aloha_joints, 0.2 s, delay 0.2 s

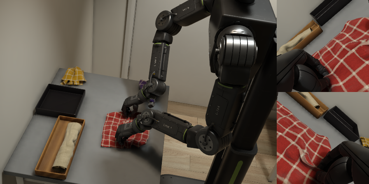R joints 48 23 -121 86 -7 -57 123, 384 -76 14, 2 7 -100, 100 2 2, 0, tips 13 36 102, 17 48 104, 3 48 104, -11 45 103, -23 46 92. L joints -5 13 -39 86 -23 -45 57, 382 76 14, 2 -6 -100, -100 -2 -2, 0, tips 14 -38 102, 18 -48 105, 3 -46 104, -11 -43 102, -23 -45 91. Torso joints 922. Base. Camera 286 1093 1111, 5 -78 -63, -98 -15 11
[-0.094, 0.230, -0.680, 1.499, -0.409, -0.779, 1.001, 0.00, 0.014, -0.038, 0.102, 0.018, -0.048, 0.105, 0.003, -0.046, 0.104, -0.011, -0.043, 0.102, -0.023, -0.045, 0.091, 0.833, 0.409, -2.114, 1.495, -0.114, -1.002, 2.149, 0.00, 0.013, 0.036, 0.102, 0.017, 0.048, 0.104, 0.003, 0.048, 0.104, -0.011, 0.045, 0.103, -0.023, 0.046, 0.092, 0.922, 0.000, 0.000, 0.000]

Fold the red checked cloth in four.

[-0.102, 0.260, -0.682, 1.628, -0.344, -0.886, 0.939, 0.00, 0.015, -0.050, 0.096, 0.017, -0.037, 0.101, 0.003, -0.044, 0.103, -0.011, -0.043, 0.102, -0.023, -0.045, 0.091, 0.885, 0.463, -2.100, 1.627, -0.068, -1.050, 2.100, 0.00, 0.015, 0.050, 0.096, 0.017, 0.039, 0.101, 0.004, 0.046, 0.103, -0.011, 0.046, 0.102, -0.023, 0.046, 0.092, 0.922, 0.000, 0.000, 0.000]
